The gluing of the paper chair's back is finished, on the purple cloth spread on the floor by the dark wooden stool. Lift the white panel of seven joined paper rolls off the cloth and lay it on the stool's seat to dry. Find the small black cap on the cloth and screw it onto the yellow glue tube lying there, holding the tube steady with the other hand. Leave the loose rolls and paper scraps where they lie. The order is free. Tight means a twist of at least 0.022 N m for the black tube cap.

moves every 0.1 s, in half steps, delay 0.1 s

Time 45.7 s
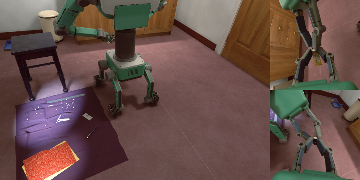C539 R460684673419558504507504600013e565601700 L454686672539556573540561432019e367629586

R498498500468524502500
hold
R500496500498502500500
hold
R500498498
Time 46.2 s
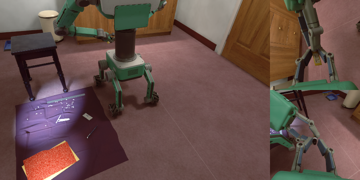C539 R460684674419558504518518597018e565601700 L454686672539556573540561432019e367629586

R500498498504496499500
R500498498529478499500
R499496498556460498500
R498496500575448496500
R500496500583442496500
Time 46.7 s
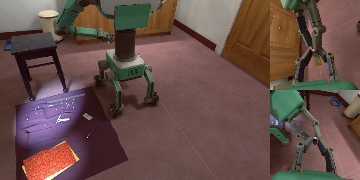C539 R460684673418558504493484598018e558596703 L454686672539556573540561432019e367629586

R500498500586438495500
R500498498586438495500
R498498500586440495500
R500498498586440495500
R500496500586440495500
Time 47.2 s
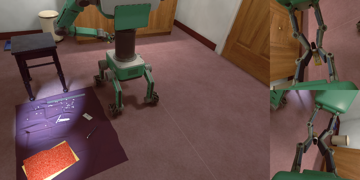C539 R460684673419558504448425541018e539583705 L454686672539556573540561432019e367629586

R500496500585440497500
R499498498585440497500
R499498498586440495500
R500498498586440495500
R500498500586438495500
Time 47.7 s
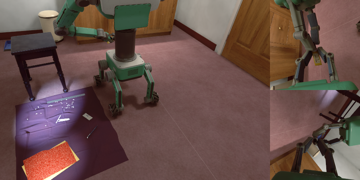C539 R460684673418558504449432448018e517574700 L454686672539556573540561432019e367629586

R500498500586440495500e412478457
R498496500588440495500
R500496498588440495500e439492462
R500498500585440497500e475498483
R500498498585438497500e495500497
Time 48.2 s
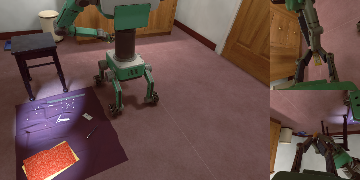C539 R460684674419558504494498400018e500570691 L453686672539556573540561432019e367629586

R500498498586438495500e502504500
R500498498586440495500e500500500
R502496500585440497500e500500500
R502498499587438497500e500504500
R500498498588438495500e500502500
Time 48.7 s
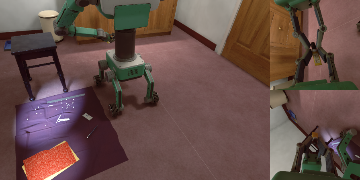C539 R460684674418558504544566440018e499570691 L454687672539556573540561432019e367629586

R500498498588438495500e500500500
R500496500586438495500e500498500
R500498500586438495500e500500500
R500498500585440497500e495500497
R500496498581442498500e488502491
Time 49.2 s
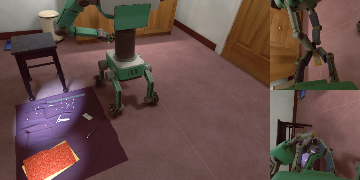C539 R460684674419558504556577532018e499570691 L454686672539556573540561432019e367629586

R502496499569450497500e488500491
R502498500542470498500
hold
hold
R500496498500500500493
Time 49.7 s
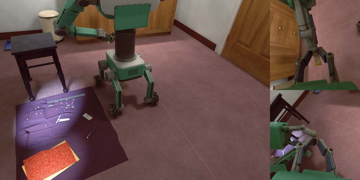C539 R460684673418558504545560567018e497570689 L454686672539556573540561432019e367629586

hold
hold
hold
hold
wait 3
R500498500479516501500 L500496500500498500490
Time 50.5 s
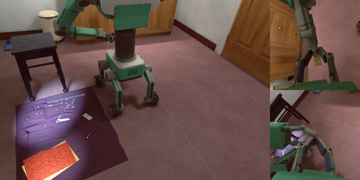C539 R460684673419558503545559567013e497570689 L454686672539556573540561432019e367629586

R500498500454534501500 L500496500500498500490
R502498500435546502500 L502496500500500500490
R502498499425554504500
R502498499416560506500e586524544
R502498500412562505500 L500496498
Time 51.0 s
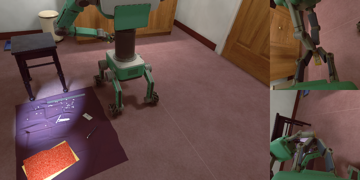C539 R460684673419558504558581510013e512572699 L454687672539556573541561432018e367629586

R502498500410564504500
R502498500410564504500e594536528 L500496498500500500504
R502498499410564504500
R502498500410564504500
R500498500412564505500e589546506
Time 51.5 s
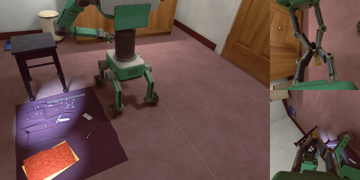C539 R460684673419558504533551421013e536581705 L454686672539556573541561432017e367629586

R500498500410564504500
R500498500410564504500
R500498500412564505500
R500498498412564505500e575556482
R500496498410564506500
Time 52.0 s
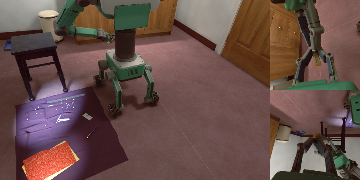C539 R460684673419559504477474406013e557594703 L453686672539556573541561432017e367629586

R500496500410564506500
R500496500412564505500e529526485
R500498500412564505500e505506495
R500498500412564505500e496498501
R500498500410564504500e500502500
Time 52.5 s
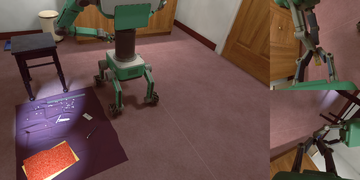C539 R460684673418558503443420480013e564600700 L454686672539556573541561432017e367629586

R500498500411564502500e502504499
R500498500411564502500e498500500
R500496498410564504500e500502498
R500498498410566504500e498502500
R500498498410564504500e498500501
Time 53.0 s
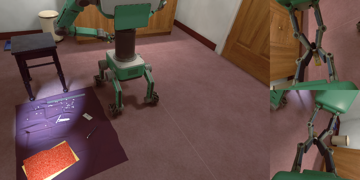C539 R460684673419558504462443573013e565601700 L454686672539556573541561432017e367629586

R500496500414562505500e500502500
R500496500418558504497e502502499
R500496500429550503500e500502498 L500498500
R498498500444540502500e498500500
R499498498467524502500
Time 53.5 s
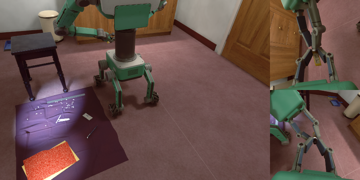C539 R460684674419558504511509599013e565601700 L454686672539556573541561432017e367629586

hold
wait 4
R500498498500500500521
hold
hold
hold
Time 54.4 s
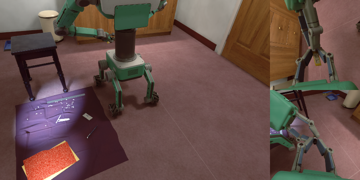C539 R460684673418558504518518597012e566602699 L454687672539556573540561432017e367629586

hold
hold
hold
R500496500
R508490500 L490504498
R523480500 L474514496502502500500
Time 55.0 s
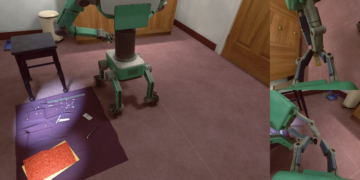C539 R460684673418558504517519597033e566601699 L454686672539556573541561432017e367629586

R542466498500500500504 L460516478503508505500
R561454497 L454512453503518511500
R569448495502500500519 L457502432506526516500
R569448495e564446500 L462494420508532517500
R559456496500500500509e547446502 L467490417506534518500
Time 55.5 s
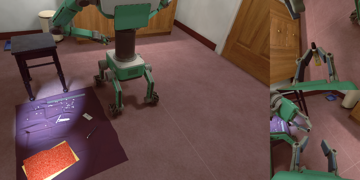C539 R474674673419558504518518597052e581591700 L443690661544557570525567430017e356621577

R542466498e538462497 L467490417506534518500
R525478498 L468490416508534518500
R511490499 L468490414508534518500
L468490416507534520500
R500498500 L467490417505532520500
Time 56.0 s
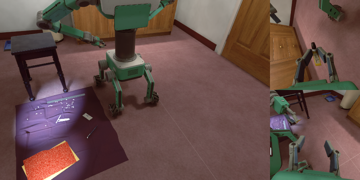C539 R482668672419558504518518597059e587585699 L434687639554561558491573432017e344607569

L467492417506532518500
L467494417506534518500
L465498417505534520500
L463502418505534520500
L460508420505534520500
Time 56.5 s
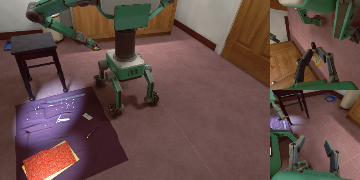C539 R482668672419558504518518597060e587585699 L425686617558568545459572444017e337593562

L460512422503534519500
L457516423503534519500
L456520423503534521500
L453524424503532521500
L453528426501534521500
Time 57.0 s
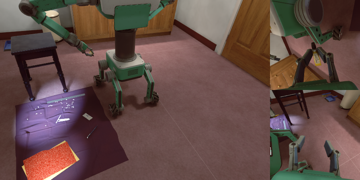C539 R482668672419558504518518597060e587585699 L414691596557577530433564463017e334583559

L451532426501534521500
L448536427501534521500
L448540429500532523500
L445544431500532523500
L445546432498532522500
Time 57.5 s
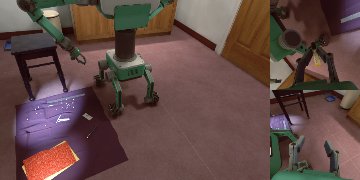C539 R482668672419558504518518597060e587585699 L401700577548586515414550487017e334580562

L443550430498534522500
L442554434498534522500e510526527
L440558433498532522500e512534528
L440558435498530522500e515540531
L440560435498532522500e520548536
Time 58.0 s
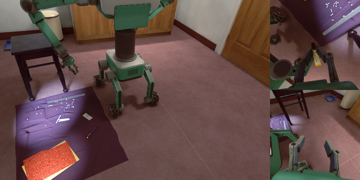C539 R482668672419558504518518597060e587585699 L385715559533594502406532514017e336588569

L440560435498532522500
L438560435498532524500
L438558435498532524500
L438560435498532522500
L441566438498530522500
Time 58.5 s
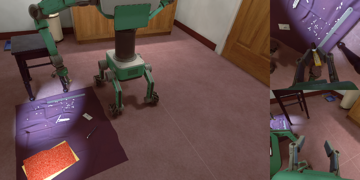C539 R482668672419558504518518597060e587585699 L369732541513599494410514542017e344604575

L446572443498528522500
L455580451498524518500
L463590460499520514500
L472594472499514512500
L484592483500508508500
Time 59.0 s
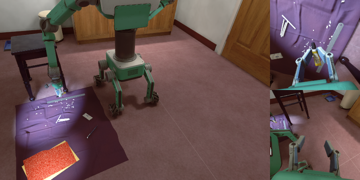C539 R482668672419558504518518597060e587585699 L356755528496600492421502561017e358627568

L492578492e556562442
L497556495500502502500e542544449
L497530497500500502500e527524468
L498510500e514510487
Le503502497
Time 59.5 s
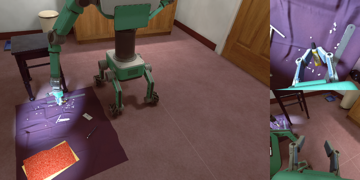C539 R482668672419558504518518597060e587585699 L354771527494599492423500563017e368637558

hold
hold
hold
hold
L500494502
hold
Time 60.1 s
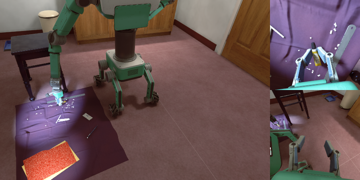C539 R482668672419558504518518597060e587585699 L354771526494599492422500563017e368637558

hold
hold
L501512496500502502500
L501526494
L503526497
